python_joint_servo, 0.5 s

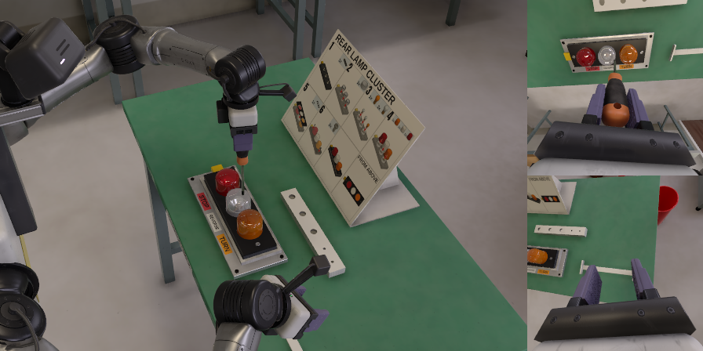R joints 61 73 -48 129 -117 70 41, 500 -328 1061, 70 17 -69, 23 -97 0, 48. L joints 99 23 -82 87 -82 102 50, 552 73 1097, 0 0 -100, -28 -96 0, 31. Torso joints 279. Base. Camera 171 -855 1979, 30 65 -70, 91 -41 1
right.servo_j([1.062, 1.281, -0.842, 2.245, -2.040, 1.214, 0.715])
right.gripper.move(0.048)
left.servo_j([1.733, 0.396, -1.435, 1.517, -1.433, 1.773, 0.865])
left.gripper.move(0.031)
torso.move(0.279)
base.move(0.000, 0.000, 0.000)

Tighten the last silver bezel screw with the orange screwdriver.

right.servo_j([1.068, 1.279, -0.840, 2.244, -2.035, 1.220, 0.712])
left.servo_j([1.780, 0.631, -1.504, 1.588, -1.401, 1.755, 1.787])
left.gripper.move(0.000)
torso.move(0.277)
